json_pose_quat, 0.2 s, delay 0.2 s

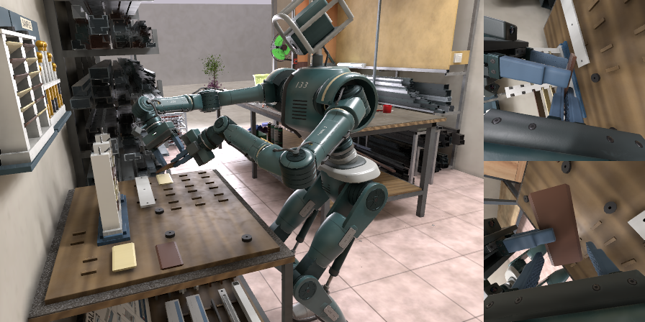R 542 -43 188, -37 44 -82, 71 -44 -55, 75. L 545 0 192, 71 -44 -56, -37 44 -82, 4. Base. Camera 700 1107 532, -31 -90 -30, -94 34 -3
{"right": {"position": [0.542, -0.043, 0.188], "rotation": [0.293, -0.846, -0.440, 0.065], "gripper": 0.075}, "left": {"position": [0.545, 0.000, 0.192], "rotation": [0.265, -0.360, 0.805, -0.390], "gripper": 0.004}, "base": [0.000, 0.000, 0.000]}

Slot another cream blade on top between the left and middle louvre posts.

{"right": {"position": [0.554, -0.097, 0.196], "rotation": [0.248, -0.834, -0.490, 0.053]}, "left": {"position": [0.551, 0.001, 0.195], "rotation": [0.269, -0.372, 0.799, -0.388], "gripper": 0.000}}
